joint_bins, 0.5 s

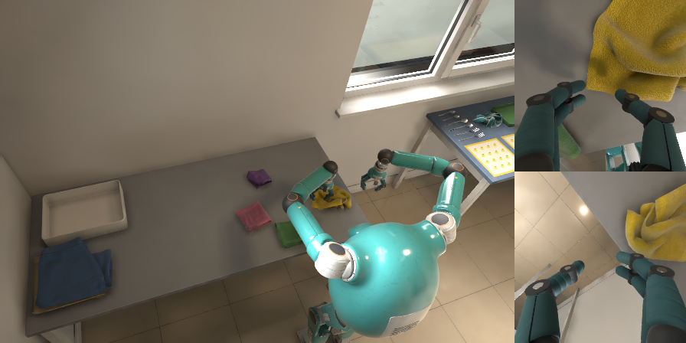R joints 78 70 -71 107 90 -84 0, 438 -256 135, -1 0 -100, 58 81 -1, 45, tips 0 -32 145, 12 31 147, -12 30 147. L joints 81 22 -67 72 -105 90 -49, 492 -4 70, 1 1 -100, -40 -92 -1, 42, tips 0 30 145, 12 -29 147, -12 -29 146. Torso joints 487. Base. Camera -434 759 1567, 60 -26 -76, -32 -95 7

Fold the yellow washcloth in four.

128 130 128 127 128 127 128 91 128 128 128 128 128 128 128 128 128 129 123 127 122 128 128 130 84 128 128 128 128 128 128 128 128 128 128 128 128 128
